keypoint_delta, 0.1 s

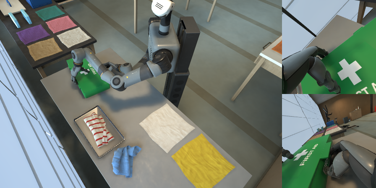R -280 1059 1036, -82 51 -27, -35 -6 94, 33, tips 12 24 122, 26 74 124, 6 73 124, -15 76 121. L -428 1018 935, 33 92 20, 79 -39 48, 96, tips 17 13 122, 29 -106 123, 6 -106 124, -18 -106 122. Base. Camera 1106, 2 80 60, 100 -3 0

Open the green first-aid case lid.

R493499494494498509500497498t505503501i500496500m500499500r500500500 L508506510499494499516496510t500500500i498516504m500533499r501510502 B500500500
